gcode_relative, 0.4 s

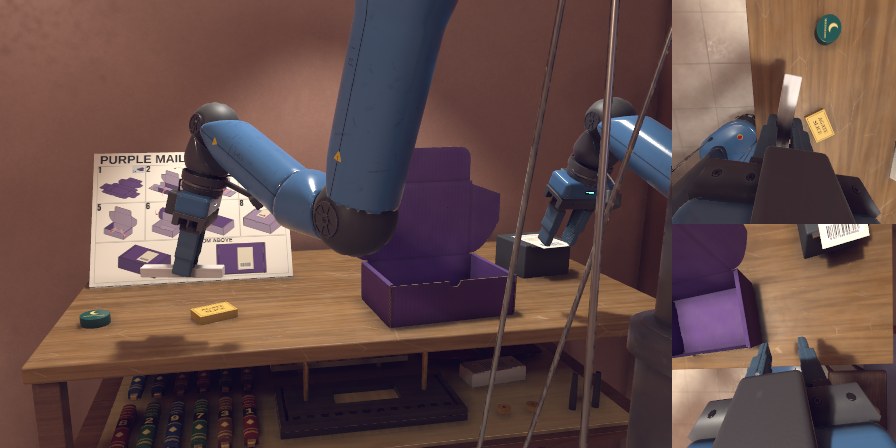R 399 -194 142, 40 5 -91, 2 -100 -5, 39. L 453 448 124, 8 25 -96, 96 -29 0, 22. Base. Camera -471 451 380, 94 -26 -21, -26 -96 0

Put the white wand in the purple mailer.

T2 G91 G1 X-10.8 Y-68.2 Z0.7 A0.2 B-0.2 C-15.8 S18.7
